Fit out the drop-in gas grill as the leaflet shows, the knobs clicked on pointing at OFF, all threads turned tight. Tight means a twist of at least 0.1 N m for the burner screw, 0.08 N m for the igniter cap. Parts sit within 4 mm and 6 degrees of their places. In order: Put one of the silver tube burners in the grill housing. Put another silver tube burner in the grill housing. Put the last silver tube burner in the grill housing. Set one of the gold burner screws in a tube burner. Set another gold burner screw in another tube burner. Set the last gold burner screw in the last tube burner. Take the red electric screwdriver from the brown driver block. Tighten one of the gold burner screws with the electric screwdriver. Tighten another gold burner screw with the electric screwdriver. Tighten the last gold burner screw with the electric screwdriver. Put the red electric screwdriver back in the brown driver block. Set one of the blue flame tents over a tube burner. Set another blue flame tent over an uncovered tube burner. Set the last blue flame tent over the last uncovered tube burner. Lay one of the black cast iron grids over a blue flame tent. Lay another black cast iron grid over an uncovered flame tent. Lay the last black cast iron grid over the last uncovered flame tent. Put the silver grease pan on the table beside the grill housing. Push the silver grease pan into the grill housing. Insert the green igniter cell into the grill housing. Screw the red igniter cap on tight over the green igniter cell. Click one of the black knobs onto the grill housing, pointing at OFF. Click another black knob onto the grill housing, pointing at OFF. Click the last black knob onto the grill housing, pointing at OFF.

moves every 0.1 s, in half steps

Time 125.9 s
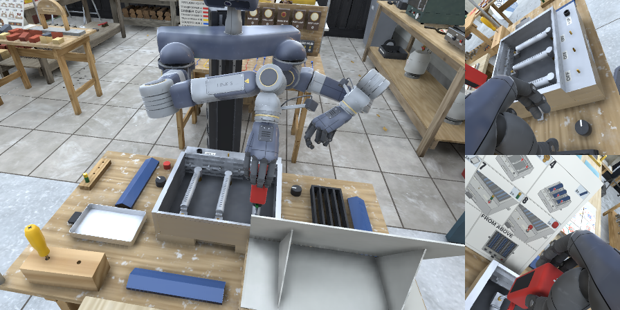C537 R527621390500600501486501401036t516521624i521572625m504572625r488571622l472569609e455588429 L576633447500600500598500521035t515478624i524428625m506428625r490460566l479461559e628622508

hold
hold
hold
R498508501
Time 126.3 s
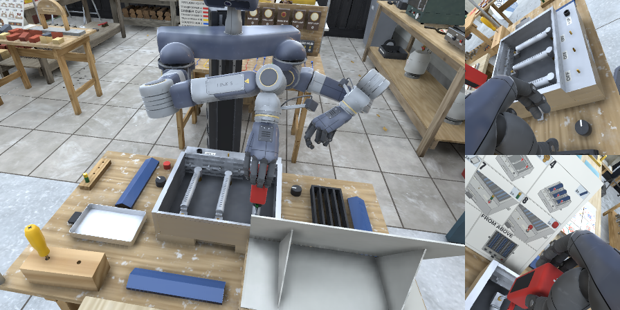C537 R527621390500600501486501401036t516521624i521572625m504572625r488571622l472569609e455588429 L576633447500600500598500521035t515478624i524428625m506428625r490460566l479461559e628622508

R498510501
hold
R495510503
hold
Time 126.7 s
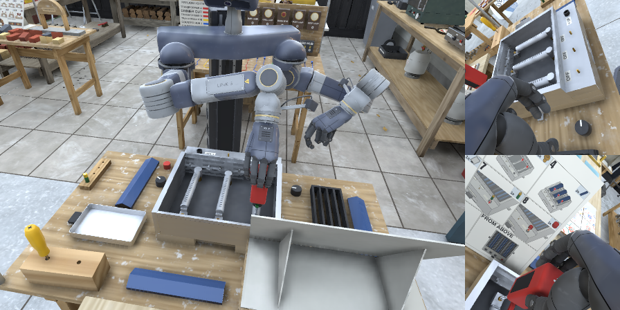C537 R527621390500600501486501401036t516521624i521572625m504572625r488571622l472569609e455589429 L576633447500600500598500521035t515478624i524428625m506428625r490460566l479461559e628622508

Rr500495499
hold
R498510501
hold
